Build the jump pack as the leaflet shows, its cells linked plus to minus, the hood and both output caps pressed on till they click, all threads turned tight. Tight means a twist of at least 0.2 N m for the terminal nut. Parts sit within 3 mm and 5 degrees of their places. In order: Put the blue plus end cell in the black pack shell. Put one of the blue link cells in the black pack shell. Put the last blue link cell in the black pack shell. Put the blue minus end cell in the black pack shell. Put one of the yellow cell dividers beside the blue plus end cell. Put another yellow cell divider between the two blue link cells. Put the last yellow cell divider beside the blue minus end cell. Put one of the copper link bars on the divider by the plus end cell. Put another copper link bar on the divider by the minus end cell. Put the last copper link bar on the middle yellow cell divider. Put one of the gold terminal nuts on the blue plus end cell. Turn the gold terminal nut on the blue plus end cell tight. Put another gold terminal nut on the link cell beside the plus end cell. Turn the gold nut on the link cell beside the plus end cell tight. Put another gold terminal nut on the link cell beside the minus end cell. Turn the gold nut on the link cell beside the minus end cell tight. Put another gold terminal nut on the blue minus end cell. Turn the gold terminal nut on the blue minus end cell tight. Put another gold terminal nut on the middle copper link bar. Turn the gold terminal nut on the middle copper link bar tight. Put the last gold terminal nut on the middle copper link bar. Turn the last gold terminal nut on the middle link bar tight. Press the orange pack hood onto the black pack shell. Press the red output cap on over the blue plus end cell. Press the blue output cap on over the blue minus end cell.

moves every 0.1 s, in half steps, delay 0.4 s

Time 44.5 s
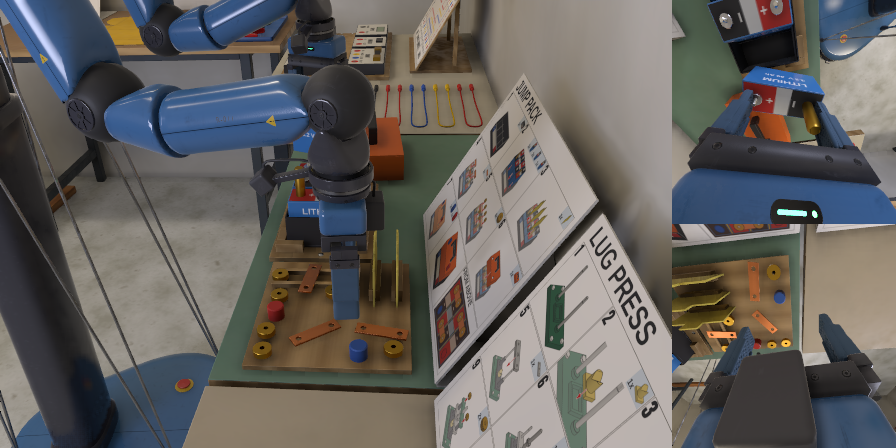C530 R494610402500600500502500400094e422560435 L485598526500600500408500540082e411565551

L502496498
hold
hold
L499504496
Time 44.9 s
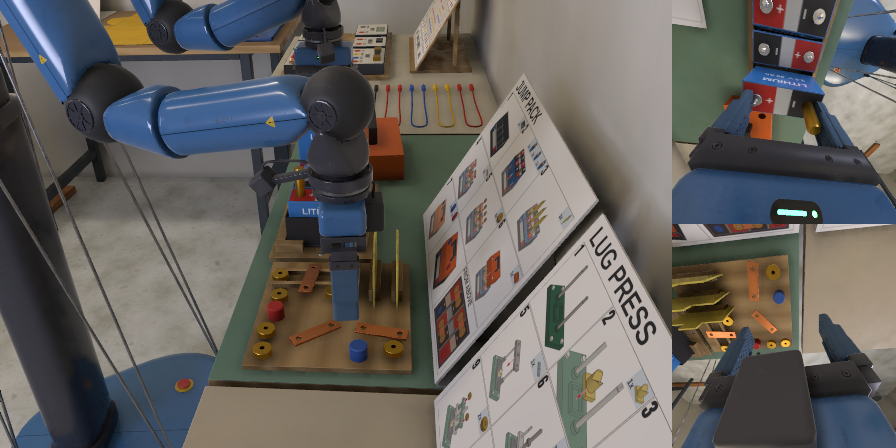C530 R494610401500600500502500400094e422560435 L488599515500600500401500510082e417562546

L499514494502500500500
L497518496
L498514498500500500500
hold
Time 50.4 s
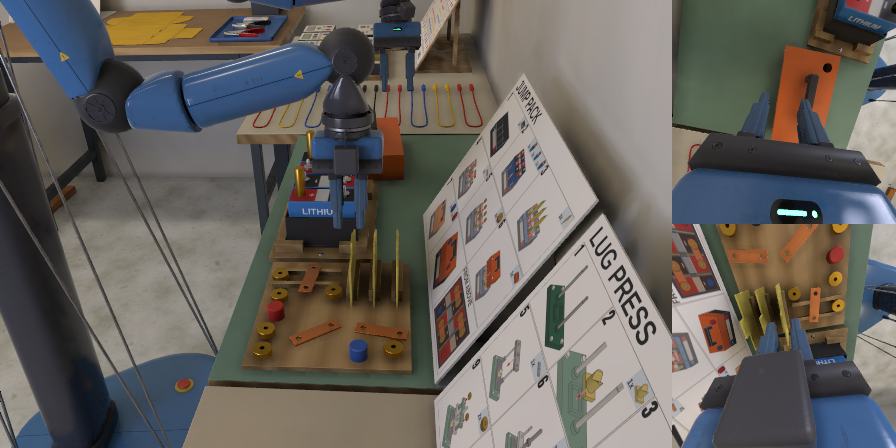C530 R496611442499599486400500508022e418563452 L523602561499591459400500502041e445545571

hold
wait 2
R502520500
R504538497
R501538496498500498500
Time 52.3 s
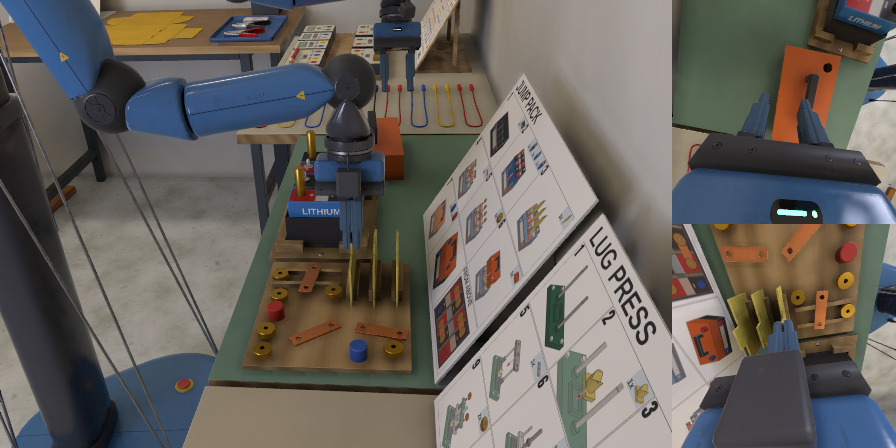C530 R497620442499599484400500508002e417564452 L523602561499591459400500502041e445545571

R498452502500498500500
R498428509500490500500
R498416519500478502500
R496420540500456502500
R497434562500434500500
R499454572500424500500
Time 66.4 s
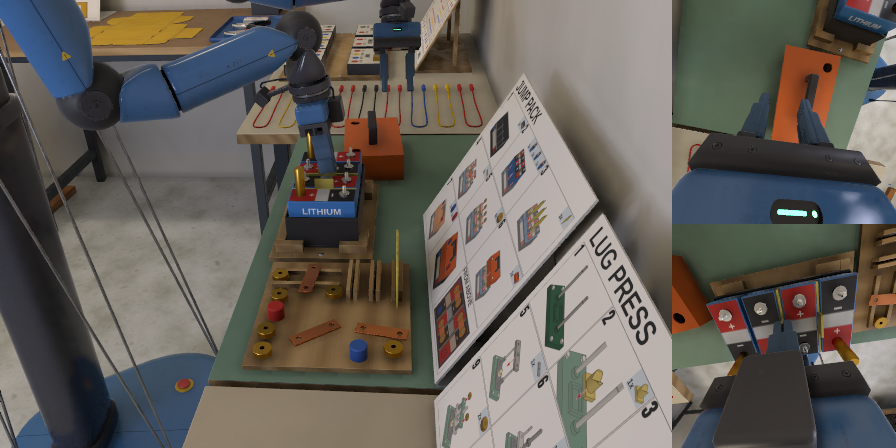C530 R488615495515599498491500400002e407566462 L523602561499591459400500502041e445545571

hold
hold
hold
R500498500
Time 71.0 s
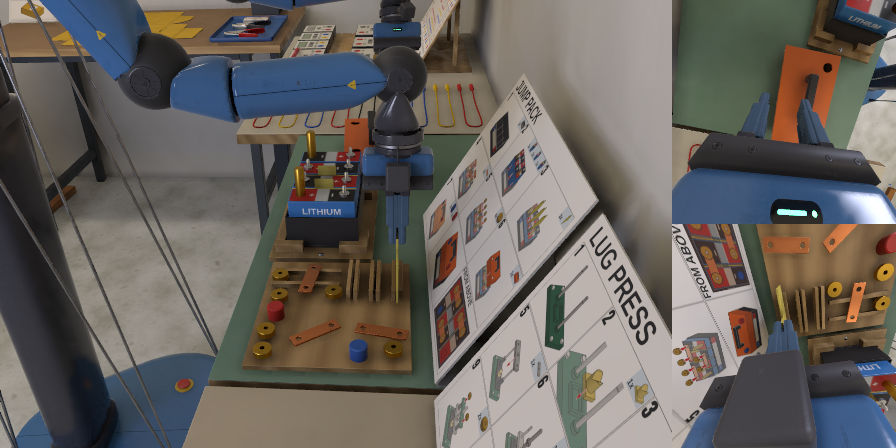C530 R513616441499599485400500508002e434555451 L523603561499591459400500502041e445545571

R466456591498438502500
R463472598498434502500
R464482601500432502500
R462484602500432502500
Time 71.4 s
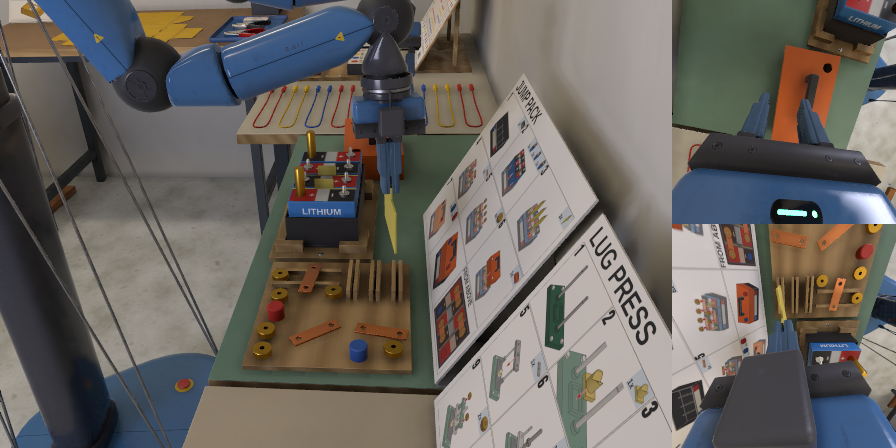C530 R510599449503599485401501488002e431557454 L523602561499591459400500502041e445545571

R462486602500432500500
R462488602500432500500
R462490602500430502500
R462494602500432502500
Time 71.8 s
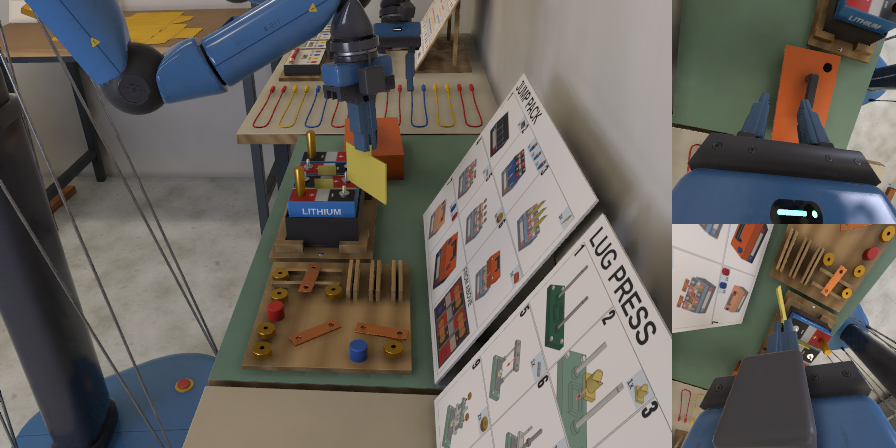C530 R503593468508599486415500447002e424560460 L523602562499591459400500502041e445545571

R467508595500438502500
R470522580502448502500
R482528549502466500500
R492526520500486500500
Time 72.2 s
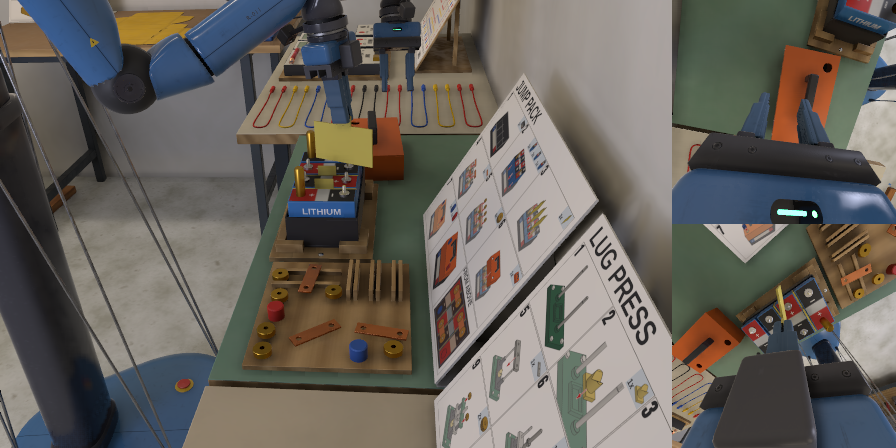C530 R494590493514599493459499409002e418562466 L523602561499591459400500502041e445545571

R497516505500496500500
hold
hold
R500500500
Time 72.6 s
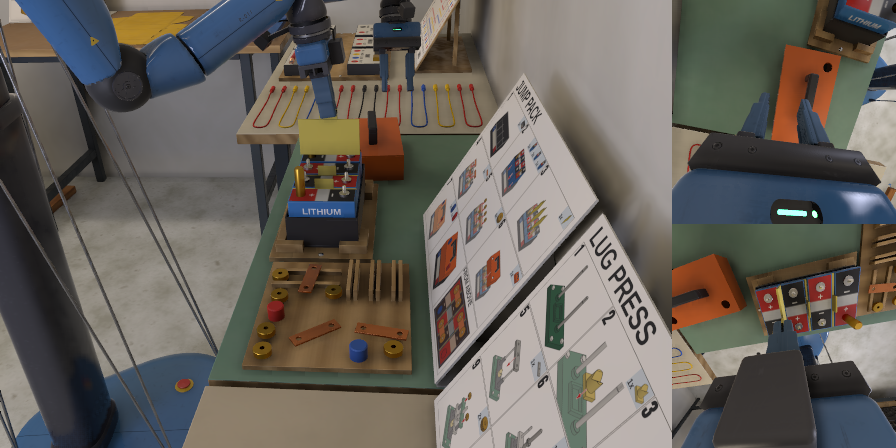C530 R489595507515599498490499400002e415563470 L523602562499591459400500502041e445545571

R500502500
R500508498
R498516498500502498500
R498518498
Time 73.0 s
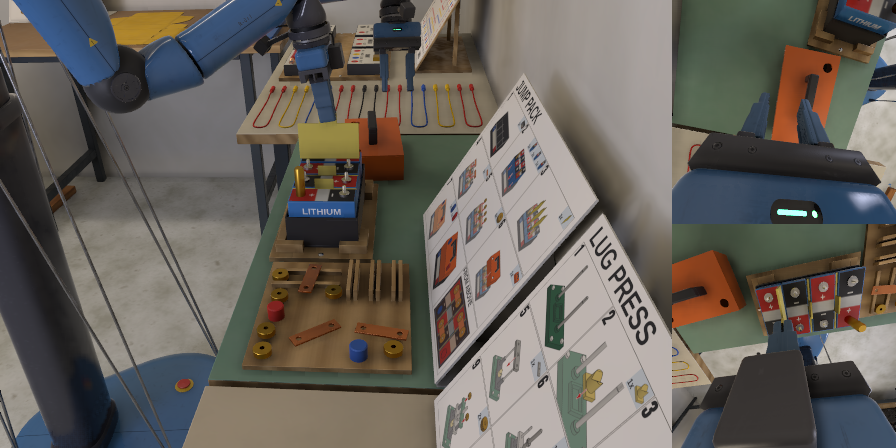C530 R488596508515599498491499400002e414563469 L523602561499591459400500502041e445545571

R500514500
R500508500
hold
hold
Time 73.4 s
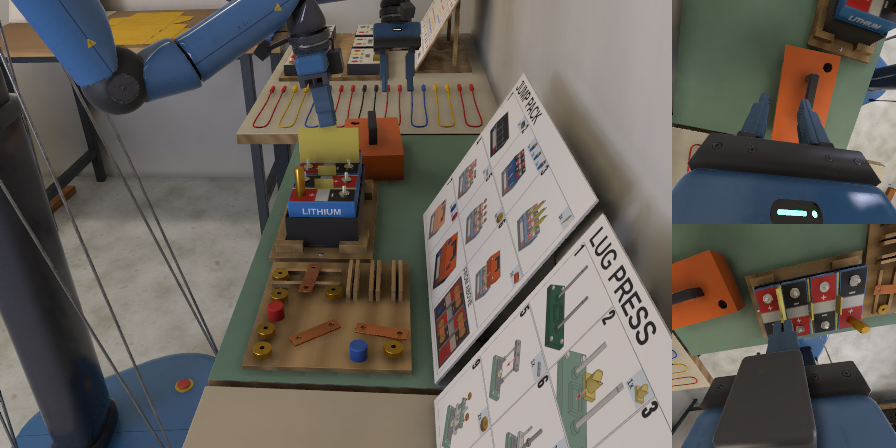C530 R488599508516599498490499400002e414563469 L523602562499591459400500502041e445545571

hold
R500514500
R500528500
R498536498
R500536500
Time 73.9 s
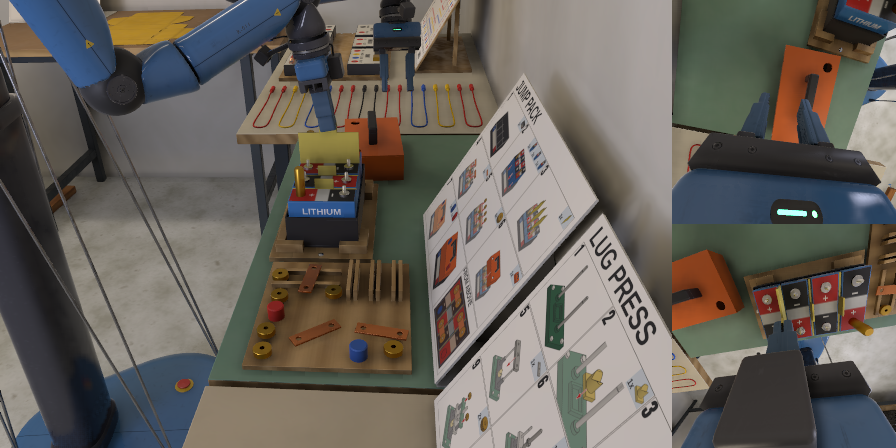C530 R488600508516599498490499400002e413563469 L523602562499591459400500502041e445545571

R500536500
R500534500
R498528500
R498522500
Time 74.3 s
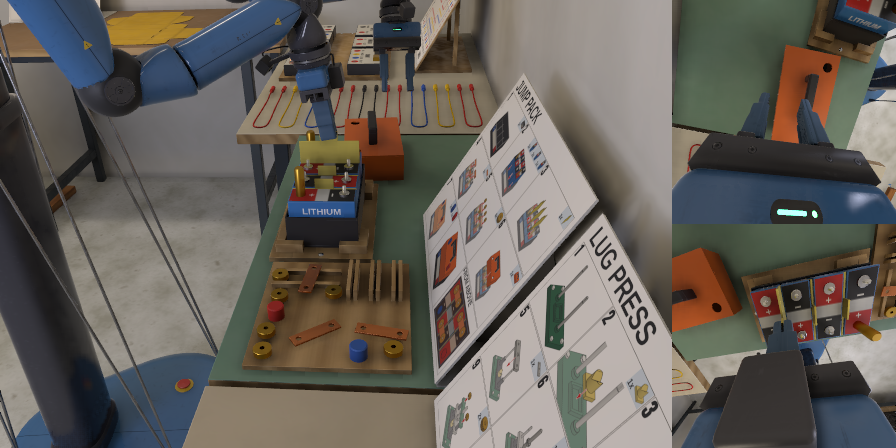C530 R488606508516599498490499400002e412564468 L523602561499591459400500502041e445545571

R500516500
R500510500
R500506500
hold
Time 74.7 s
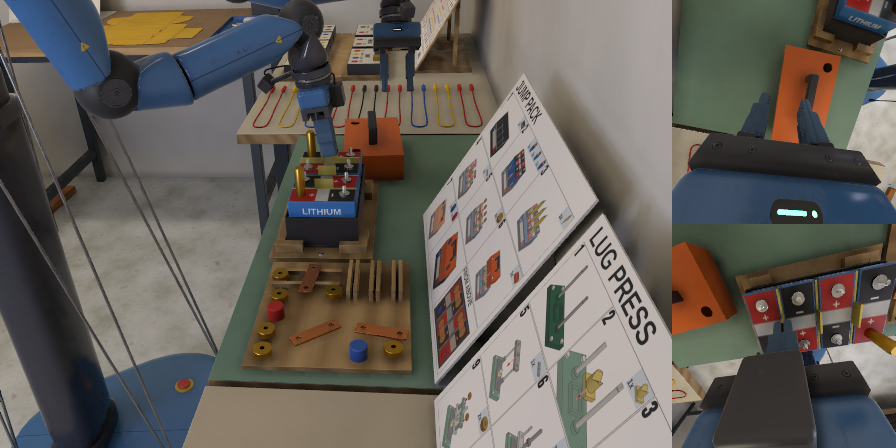C530 R488613508516599498490499400002e411564468 L523602561499591459400500502041e445545571

hold
R500502500502500500514
R500500500
hold
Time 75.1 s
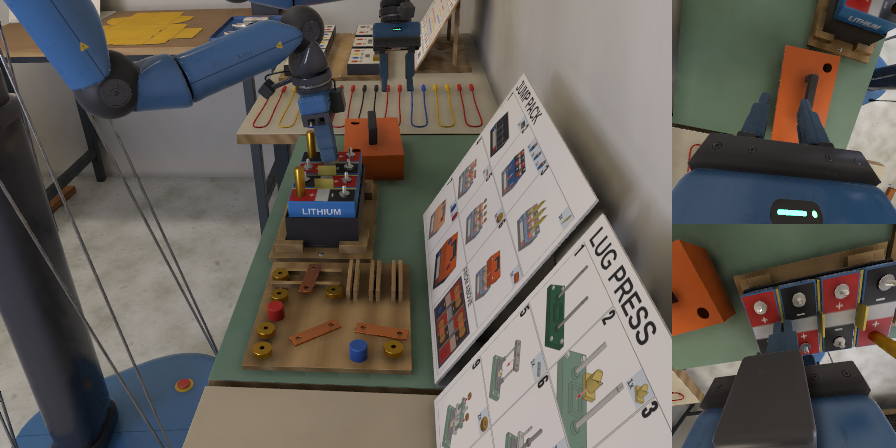C530 R488615508516599498491499400002e411564468 L523602561499591459400500502041e445545571

R498500500
hold
hold
hold
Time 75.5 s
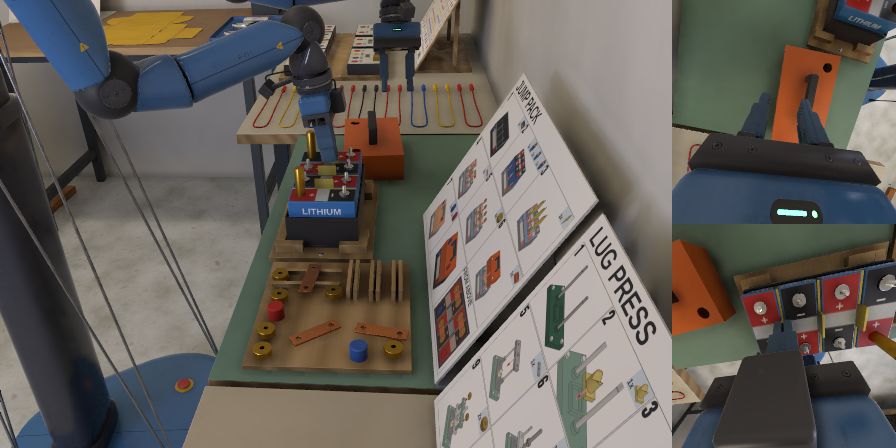C530 R488615508516599498491500400002e411564467 L523603561499591459400500502041e445545571

hold
hold
R499478494
R498458482500502500500
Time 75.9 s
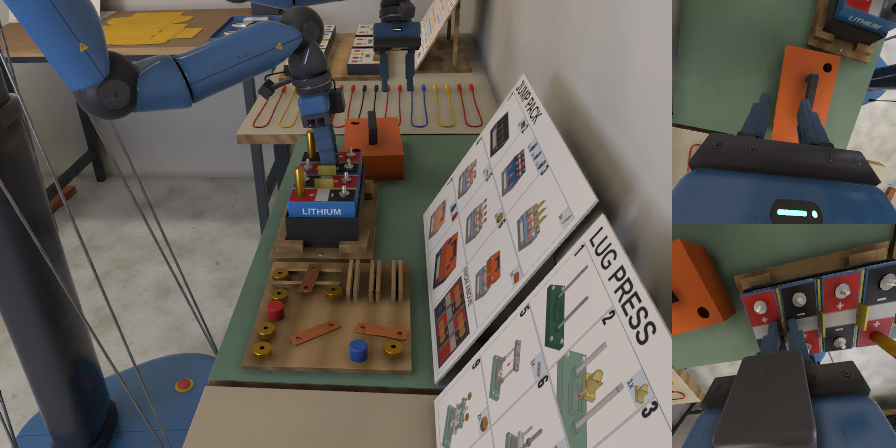C530 R488615508516599498491500400016e411564467 L523602562499591459400500502041e445545571

R493466448501504504500
R488484413500504508540
R484496395500504508540
R484504393502506508540
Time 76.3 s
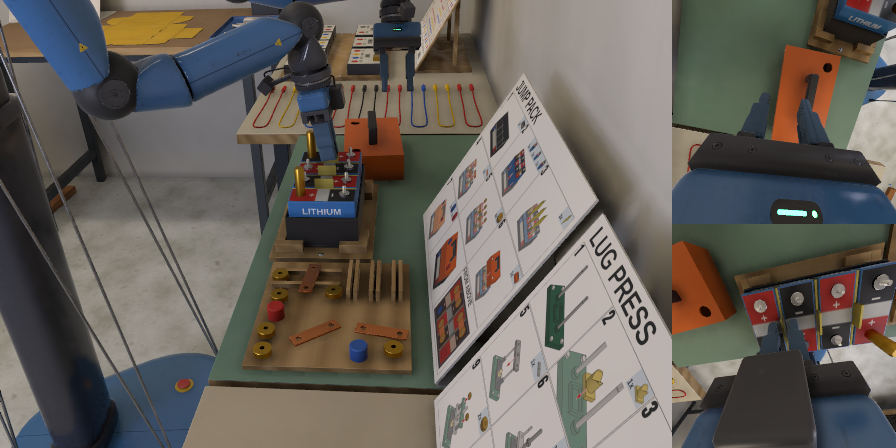C530 R488612507516599499490500400016e411564467 L523602562499591459400500502041e445545571

R484508393502506508540
R486508395500506508540
R486510395500506508533
R486514395499504506500
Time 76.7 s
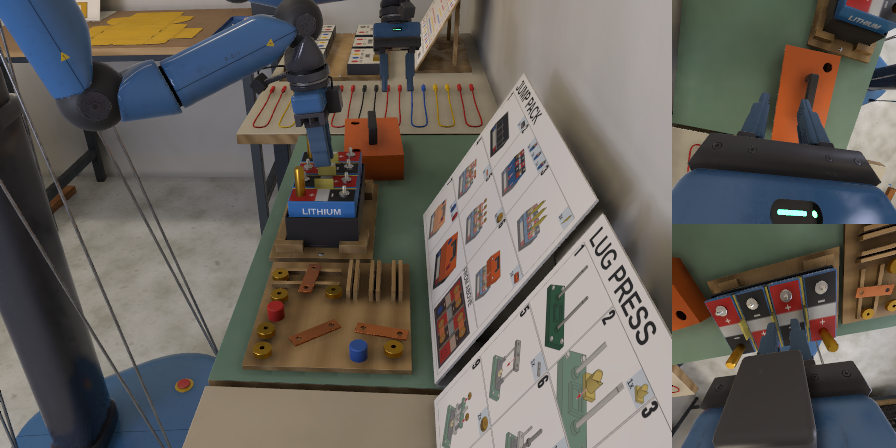C530 R486609488511599499487500401027e407566461 L523602562499591459400500502041e445545571

R485526399499504506500
R487540407500504508500
R491558426499504506500
R494568450
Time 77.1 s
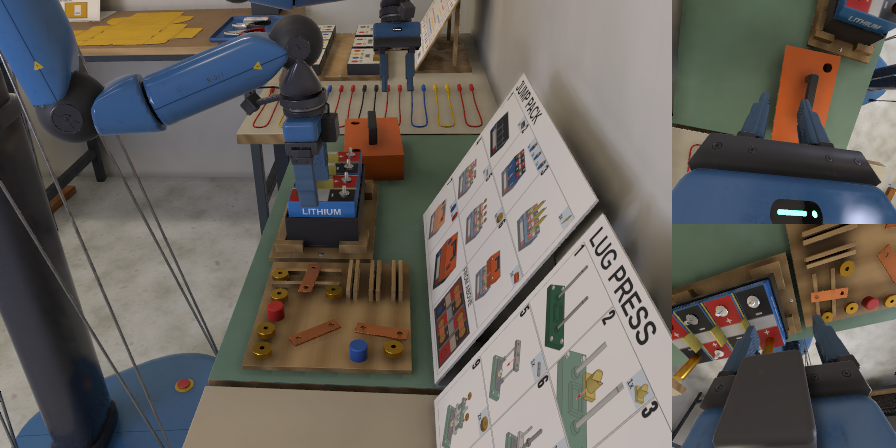C530 R483611465505600500483501401082e403568455 L523602562499591459400500502041e445545571

R497558476500502500500
R499538494
R500518500498500500500
hold
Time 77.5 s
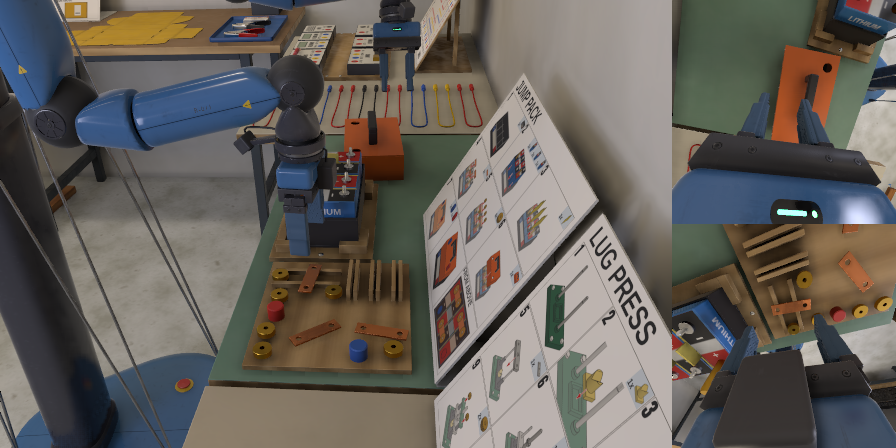C530 R480621447500600501480501402082e401568451 L523602561499591459400500502041e445545571

hold
hold
R500518500
R502538500
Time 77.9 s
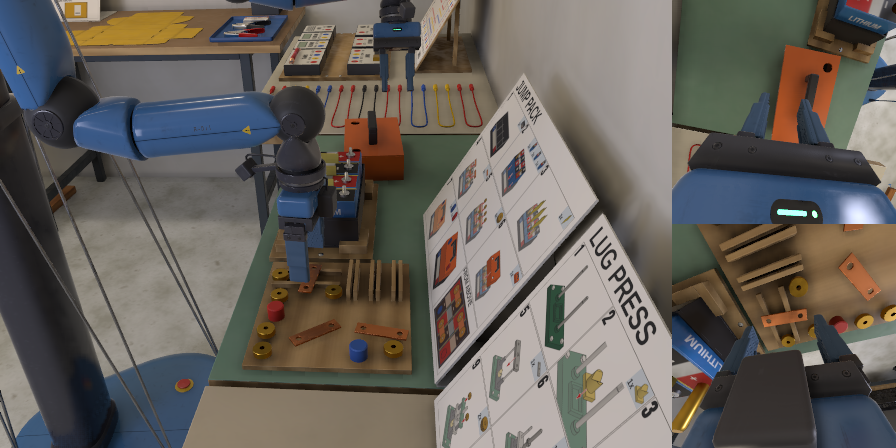C530 R480629445500600500480500402082e400568451 L523602562499591459400500502041e445545571

R502538498
R500528498
R500514500
hold
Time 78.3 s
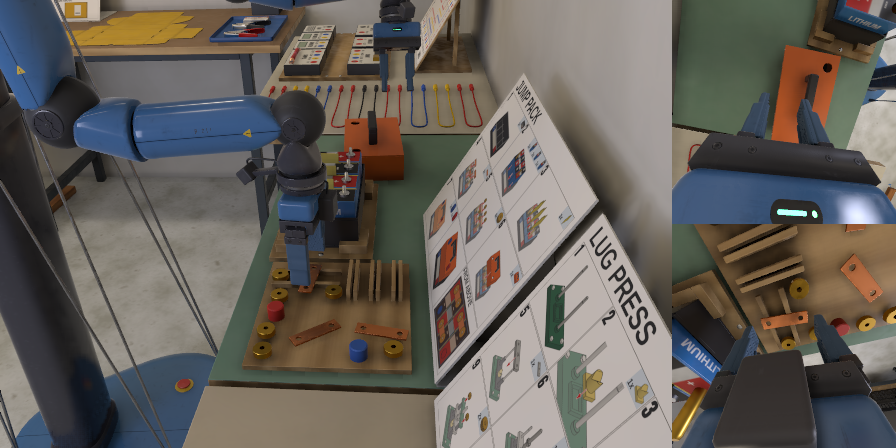C530 R480631445500600500480500402082e401568451 L523602561499591459400500502041e445545571

hold
R498498500500500498478
R500500500
R500502500
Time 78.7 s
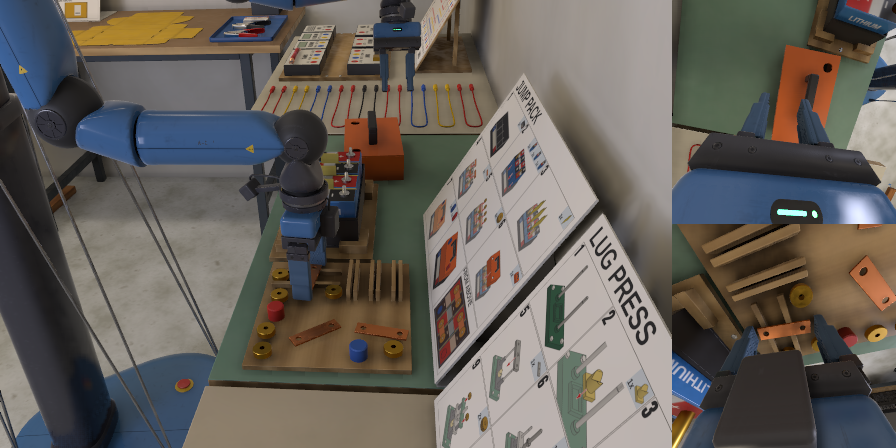C530 R480637444500600500480500402082e401568451 L523602561499591459400500502041e445545571

hold
hold
hold
hold
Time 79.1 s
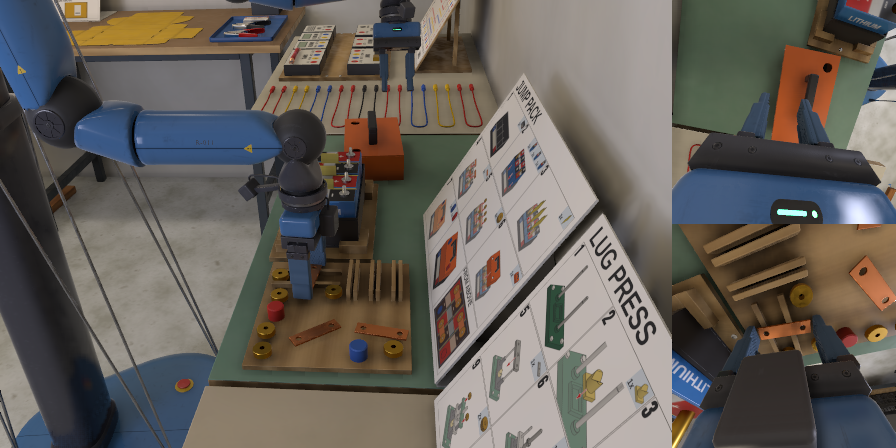C530 R480636444501600500480500402078e401568451 L523602561499591459400500502041e445545571

hold
R498480500
R498456500
R503434505
R508420517500498502500
R514420536500496502500
R522432555500496500500
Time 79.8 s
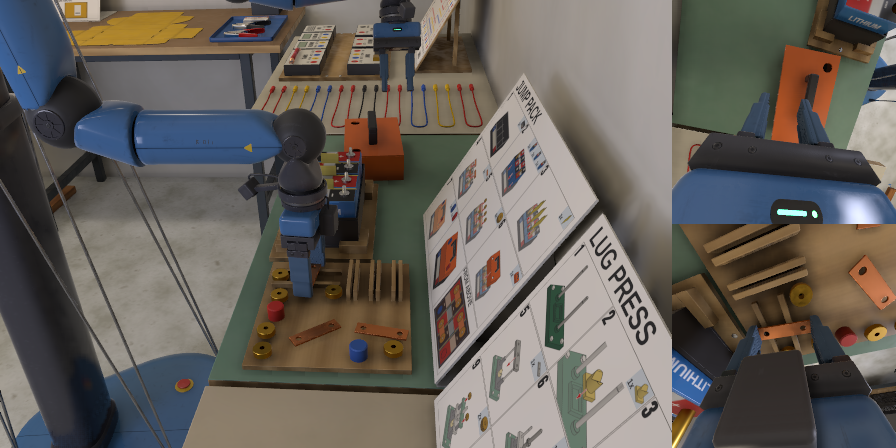C530 R480635444501600500480500402071e401568451 L523603561499591459400500502041e445545571

R529448572500494500500
R533462581500492502500
R534474585502492500500
R534482585502492500500
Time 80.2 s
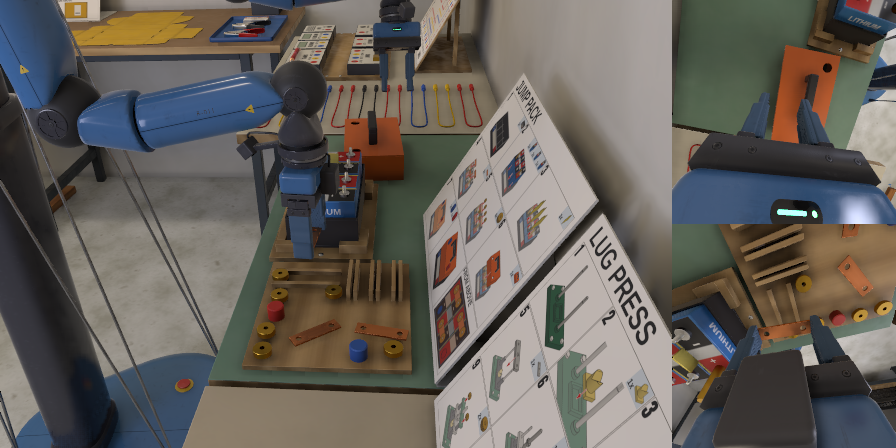C530 R482619448500600500481500402071e402568451 L523602561499591459400500502041e445545571

R531490579502492500500
R526496568502492500500
R518506545
R509510525500498500500
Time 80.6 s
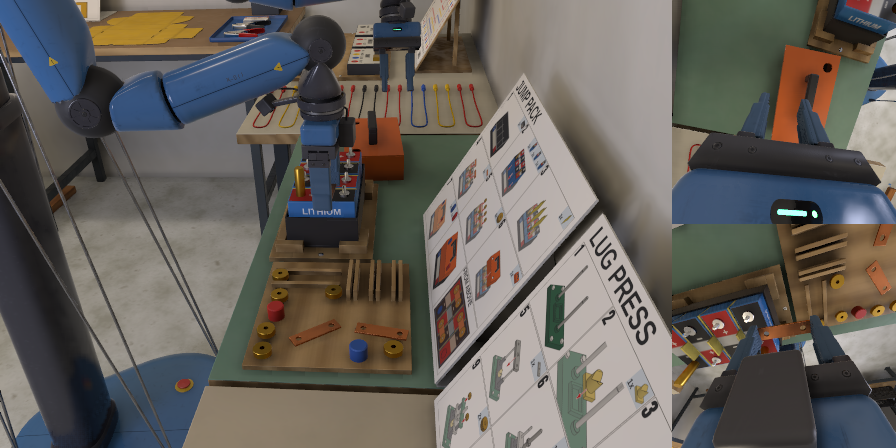C530 R489610466500600500486500401071e410566455 L523602562499591459400500502041e445545571

R502506510
R500502502
hold
hold
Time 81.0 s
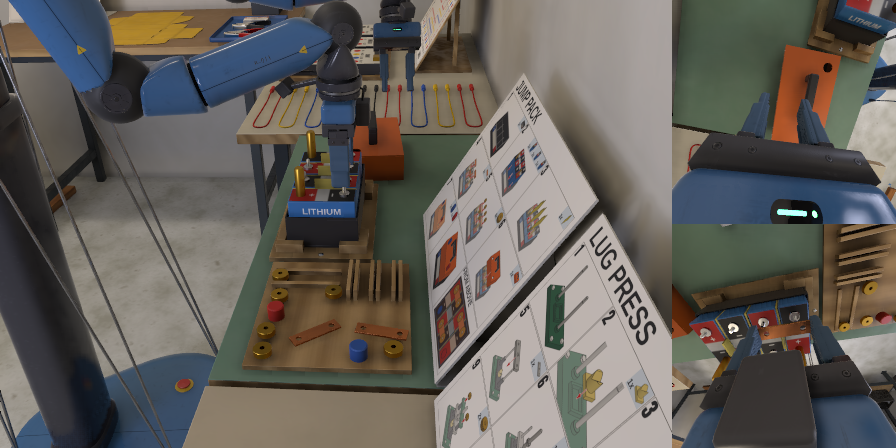C530 R494610480500600500491500400071e418563460 L523602562499591459400500502041e445545571

R500506500
R500514500
R500518500
R500516498
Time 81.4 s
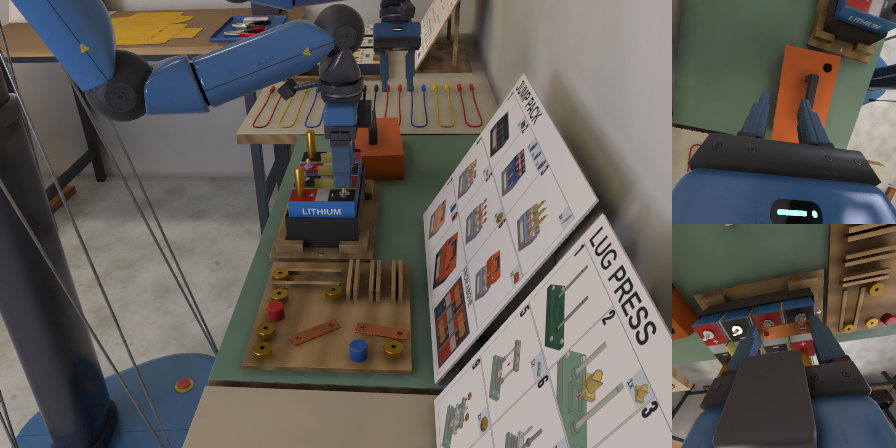C530 R495611481500600500492500400071e418563461 L523602561499591459400500502041e445545571

R500514498
R498512500
hold
hold
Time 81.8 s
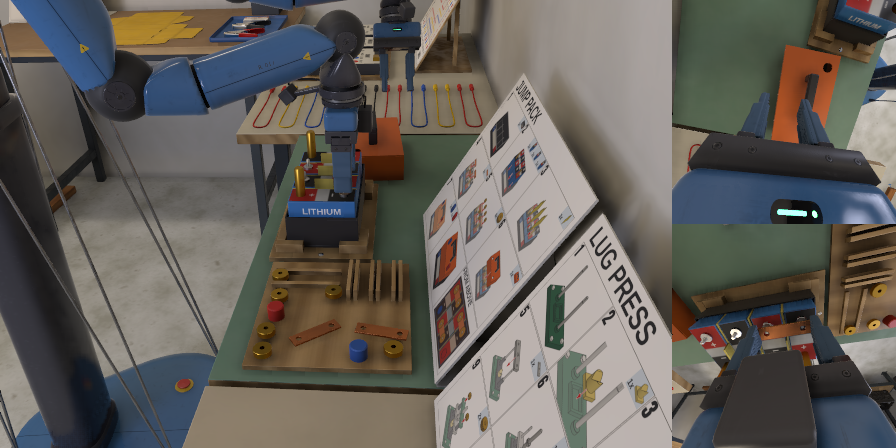C530 R495613481500600500492500400071e418563461 L523602562499591459400500502041e445545571

R500500500
hold
R500500500500500500510
R500500500500500500509
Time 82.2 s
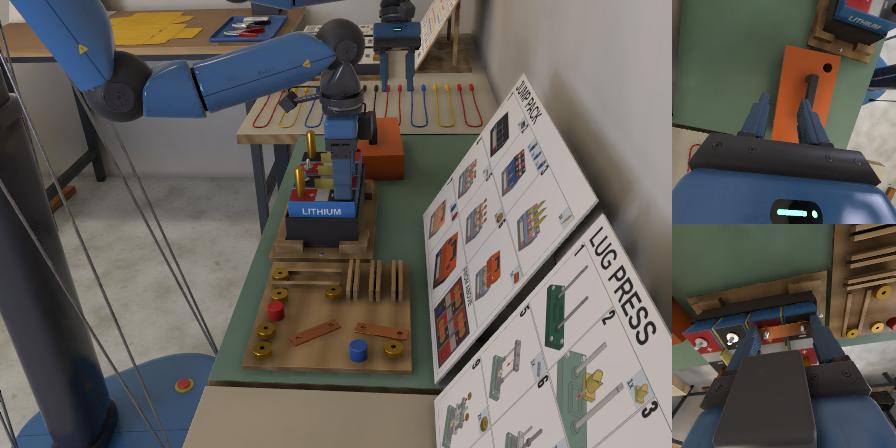C530 R495616481500600500492500400071e418563461 L523602561499591459400500502041e445545571

R500498500
hold
hold
hold
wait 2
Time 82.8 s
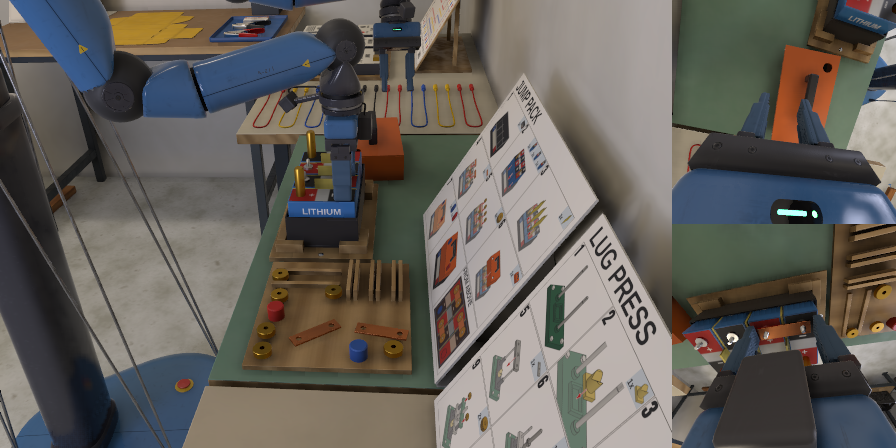C530 R495616481500600500492500400081e418563461 L523602561499591459400500502041e445545571

R503478493500504500500
R504462481500512500500
R510474449500532500500
R512498418500552500503
R504516401500564500500
R493526399500568500500
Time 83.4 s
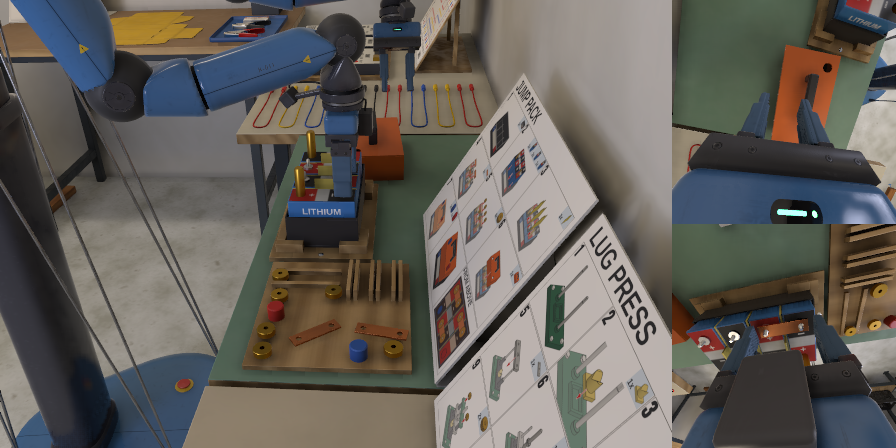C530 R495612480500600500489500401080e418563461 L523602562499591459400500502041e445545571

R484530401500568500500
R476532405500564500500
R471534408500554500500
R467534409498542498500
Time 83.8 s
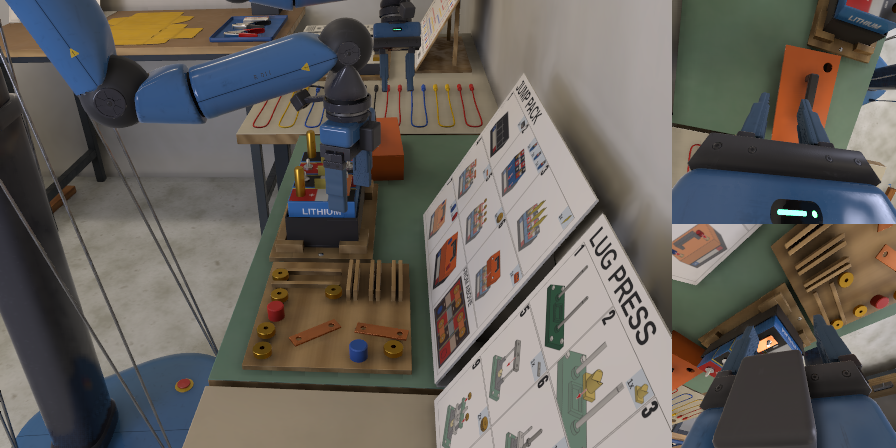C530 R497613462500600500451500413080e418563456 L523603562499591459400500502041e445545571

R464532407498524498500
R467532409
R472530414
R476528423
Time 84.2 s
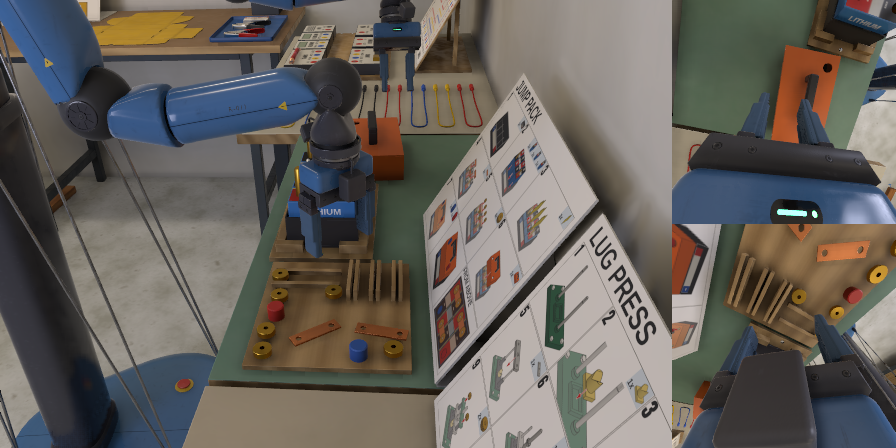C530 R492619444500600501420501440083e413565450 L523602561499591459400500502041e445545571

R484520444
R491512467
R497504484
hold
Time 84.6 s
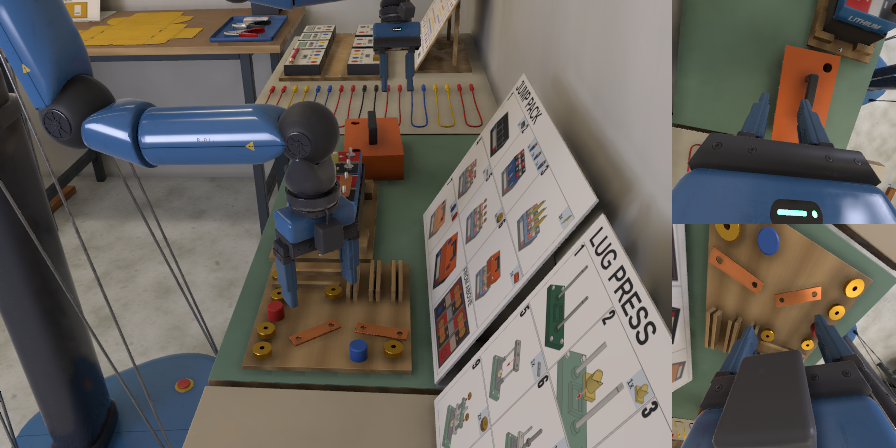C530 R485627422501600501414501449083e408566446 L523602561499591459400500502041e445545571

hold
hold
R500520500500502502500
R500540500
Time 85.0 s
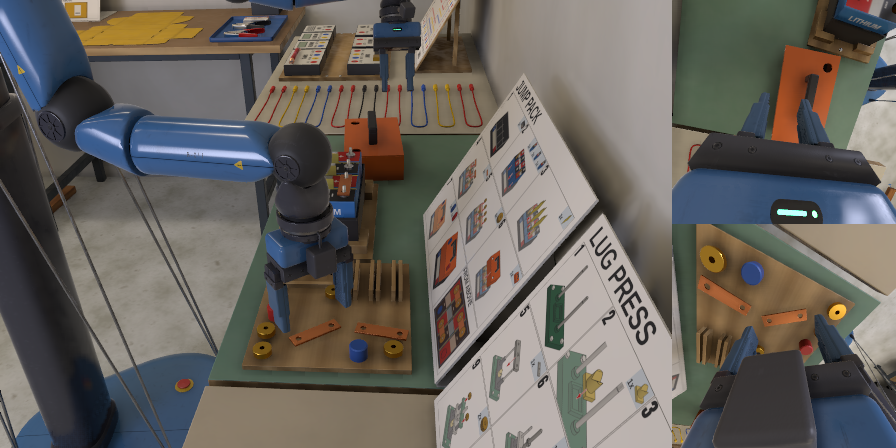C530 R483630415501600500414501449083e408566444 L523602561499591459400500502041e445545571

R500538500
R500526500
R500514500
hold
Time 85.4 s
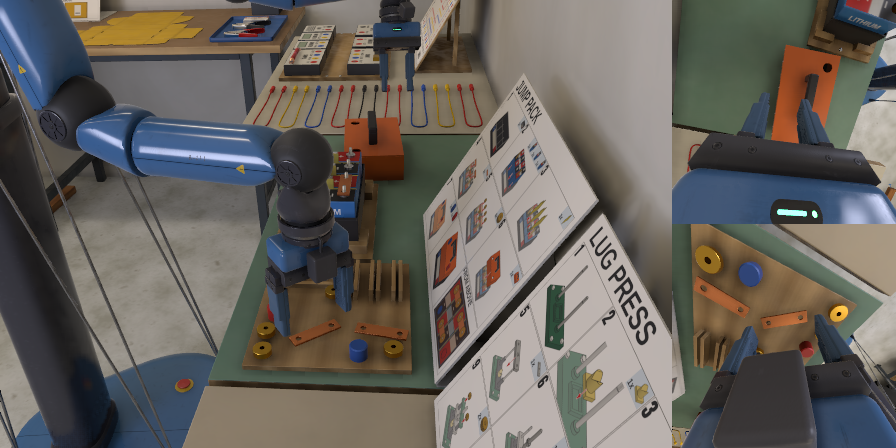C530 R483633415500600500414500449083e409566443 L523602562499591459400500502041e445545571

hold
R498500500500500500476
hold
hold
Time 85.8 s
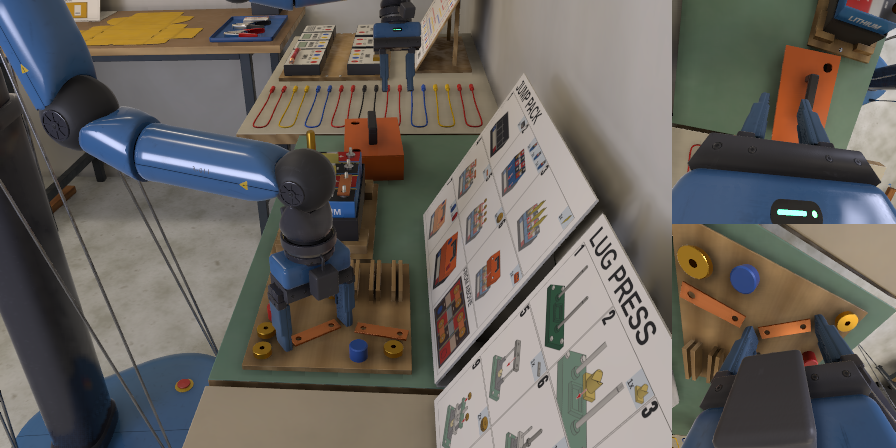C530 R483638415500600500414500449083e410566443 L523602561499591459400500502041e445545571

hold
R500500500
hold
hold
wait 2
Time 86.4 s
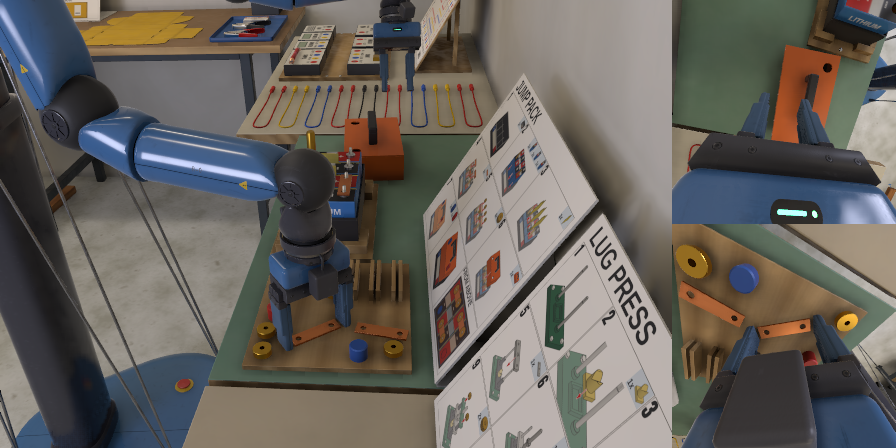C530 R483638415500600500414500449072e409566443 L523602561499591459400500502041e445545571

R500478500
R501452504500498500500
R504430522500494500500
R507422542500488500500
R510430565500480500500
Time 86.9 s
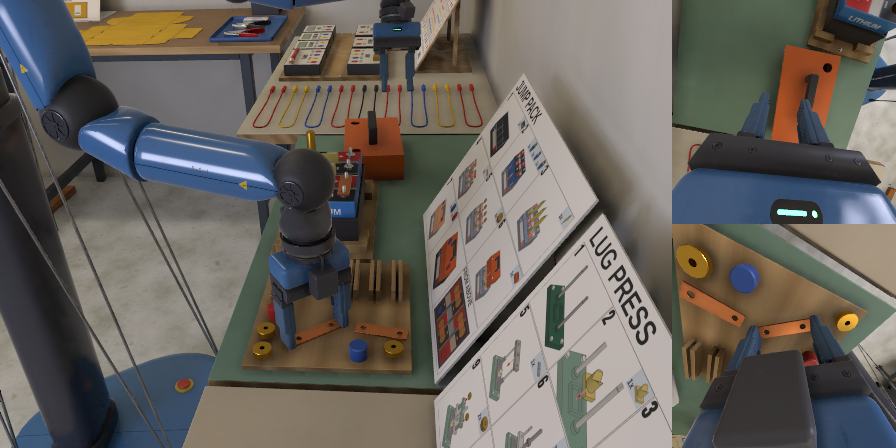C530 R483637415500600500414500449071e410566443 L523602561499591459400500502041e445545571

R511446583500476502500
R514462595500472502500
R516472599500470500500
R517476601502470500500
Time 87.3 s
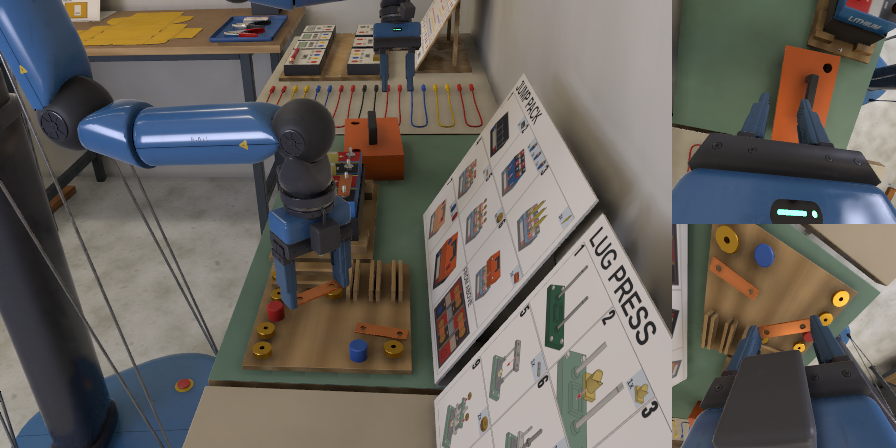C530 R484622422501600500417500444071e408566445 L523602561499591459400500502041e445545571

R517478601502470500500
R515480601502470500500
R515480603500470502500
R517478603500470500500
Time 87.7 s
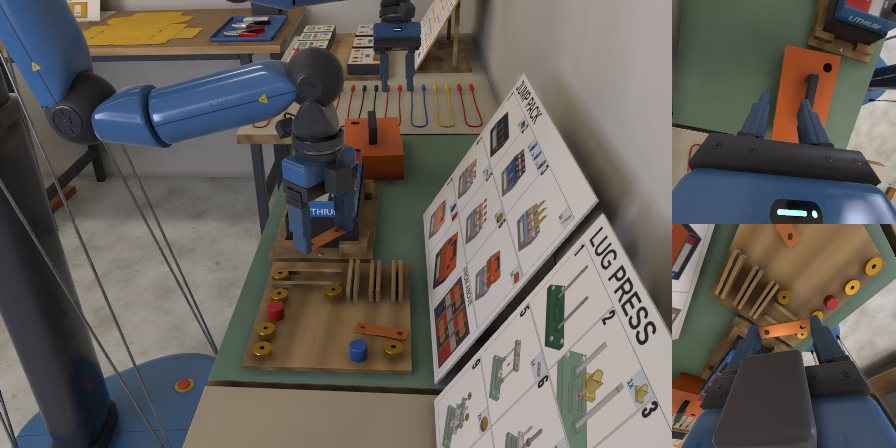C530 R487614442500600499431499427071e408566449 L523602562499591459400500502041e445545571

R517478601502470500500
R515480599502470500500
R515480599502470500500
R515484601502468500500
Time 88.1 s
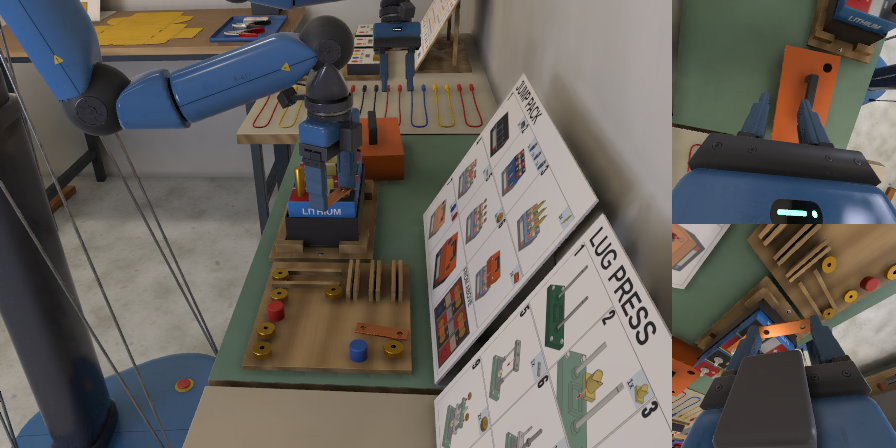C530 R491610465500600499450499414071e412565455 L523602561499591459400500502041e445545571

R517488601500470500500
R515502591500474500500
R512516577502478500500
R506526548502484500500
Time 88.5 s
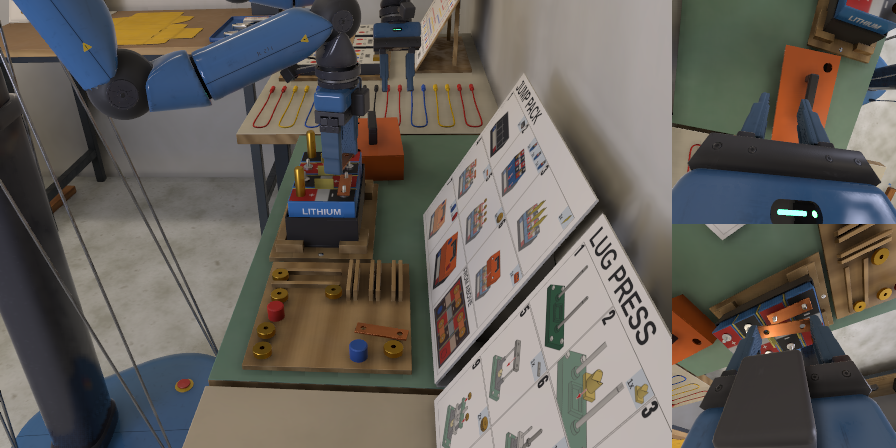C530 R494606487500600500471500404071e418563462 L523602561499591459400500502041e445545571

R502524520
R501514504
hold
R500500498
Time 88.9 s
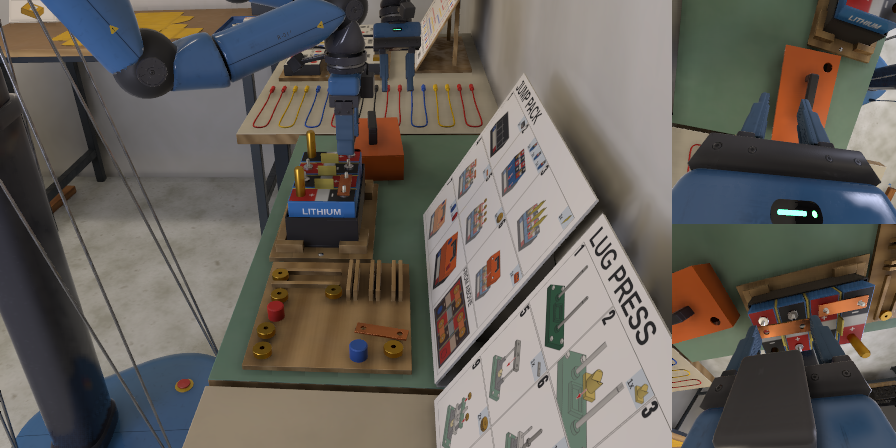C530 R497607506500600500490499401071e425558471 L523603562499591459400500502041e445545571

hold
hold
hold
R498506500
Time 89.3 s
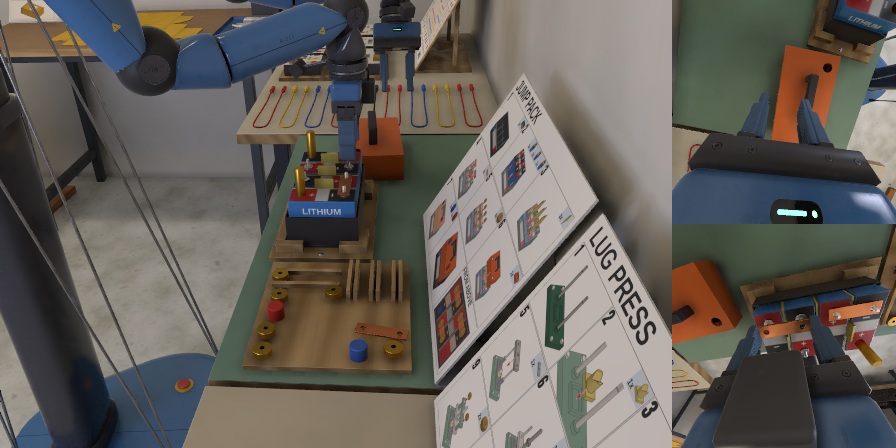C530 R497610507500600500491500400071e426558472 L523602561499591459400500502041e445545571

R498514500
R498518498
R498516498
R500514500
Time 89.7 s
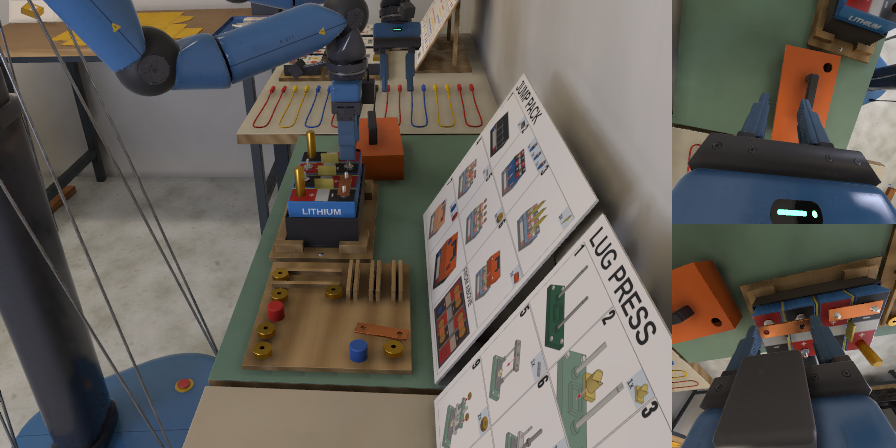C530 R497610507500600500491500400071e426558472 L523603562499591459400500502041e445545571

R500512500
hold
hold
R498502500500498500510
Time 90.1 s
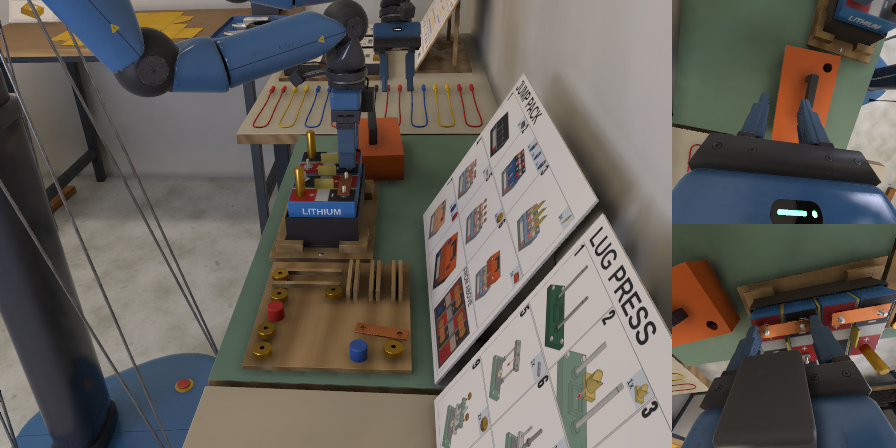C530 R497614507500600500491500400071e425558472 L523602561499591459400500502041e445545571

R498500500500498500509
R500500500500500500500
hold
R500498500
hold
